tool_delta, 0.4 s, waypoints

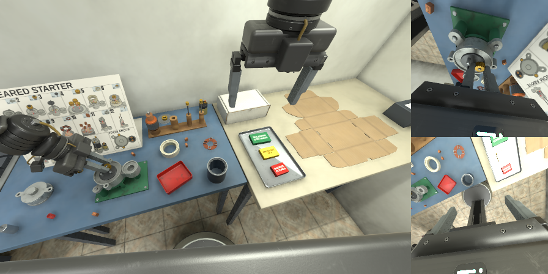R 112 186 245, 0 100 0, 100 0 6, 110. L -337 463 248, 44 90 10, -21 0 98, 20. Base. Camera 562, 0 78 63, 100 0 0

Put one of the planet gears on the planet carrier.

R500500500 L500500500500500500515 B500500500
